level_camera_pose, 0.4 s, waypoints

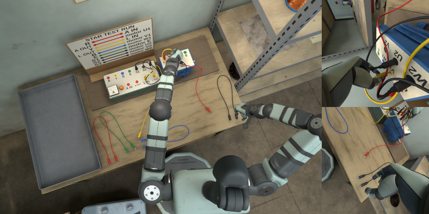R 411 1297 267, 18 94 -28, -54 33 77, 17, tips 12 19 104, 13 60 105, 6 36 62, -8 34 55. L 57 1259 602, -40 68 62, -84 0 -54, 2, tips 12 -29 104, 13 -50 105, 6 -38 52, -8 -36 47. Base. Camera 2268, 0 97 24, 100 0 0
R603824317518594472446533577017t500500500i500500500m500500500r500500500 L514815400460568562416500446002t500500500i500500500m500500500r500500500 B500500500

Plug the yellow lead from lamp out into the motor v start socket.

R603824317518594472446533577016 L514816401460568562416500446000t501491497i502510497m500500501
